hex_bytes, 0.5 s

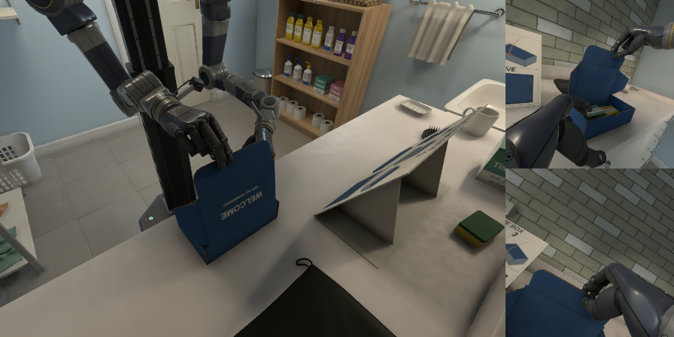R -50 318 389, 54 72 -43, 46 -68 -57, 0, tips 16 39 123, 26 51 126, 5 51 124, -10 40 59, -21 40 54. L -19 489 573, -62 56 -54, -47 29 83, 76, tips 15 -1 124, 24 -92 125, 6 -93 126, -10 -40 66, -21 -39 59. Base. Camera 559, 2 66 76, 100 -2 0

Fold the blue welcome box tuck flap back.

7F968281038476076EFFF7F47F68087FE7F07F87F77F37FD7F58147EA7FC80C7EE8098097FE80080080038B800800800800800800800800800800800800800800800800800800
